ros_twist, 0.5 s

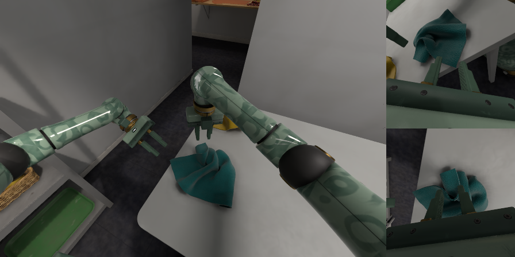R 541 55 101, -3 -1 -100, 34 -94 0, 29. L 478 202 67, -27 -83 -49, -61 54 -58, 35. Base. Head 12 47. Camera 189 17 519, 67 14 -73, 21 -98 0

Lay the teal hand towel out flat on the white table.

right_twist: {linear: {x: 0.002, y: 0.008, z: -0.021}, angular: {x: -0.01, y: 0.04, z: 0.23}}
right_gripper: {position: 0.029}
left_twist: {linear: {x: -0.007, y: -0.018, z: -0.022}, angular: {x: 0.02, y: 0.57, z: 0.30}}
left_gripper: {position: 0.035}
cmd_vel: {linear: {x: 0.000, y: 0.000}, angular: {z: 0.000}}
head: {pan: 0.00, tilt: 0.00}
